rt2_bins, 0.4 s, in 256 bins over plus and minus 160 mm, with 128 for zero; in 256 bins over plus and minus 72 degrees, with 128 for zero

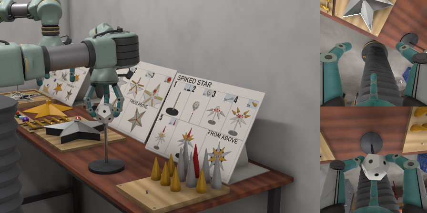R 520 -84 173, -6 -7 -100, -70 -71 10, 58, tips 0 -33 146, 35 20 146, -33 20 146. L 489 160 252, 0 0 -100, 71 -70 0, 113, tips 0 65 146, 56 -32 147, -56 -32 147. Base. Camera -465 -1342 595, 68 69 -25, 72 -70 0

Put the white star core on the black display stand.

0 129 125 128 128 128 49 178 128 128 128 129 129 128 127 129 128 128 128 128 128 128 128 51 128 128 128 128 128 128 128 128 128 128 128 128
